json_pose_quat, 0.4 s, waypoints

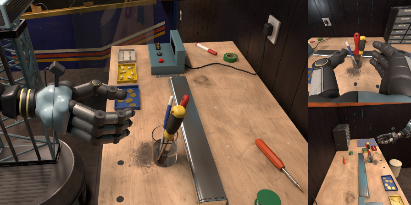R 565 583 219, -12 97 -22, 99 9 -11, 69, tips 0 -47 176, 30 45 178, 0 45 178, -30 45 178. Camera 1087 621 610, -81 6 -59, 8 100 -1
{"arm": {"position": [0.565, 0.583, 0.219], "rotation": [0.489, -0.551, -0.555, -0.387], "gripper": 0.069, "thumb": [0.000, -0.047, 0.176], "index": [0.030, 0.045, 0.178], "middle": [0.000, 0.045, 0.178], "ring": [-0.030, 0.045, 0.178]}}

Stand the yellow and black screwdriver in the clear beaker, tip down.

{"arm": {"position": [0.568, 0.564, 0.236], "rotation": [0.491, -0.549, -0.556, -0.385], "gripper": 0.070, "index": [0.030, 0.046, 0.179], "middle": [0.000, 0.046, 0.178]}}
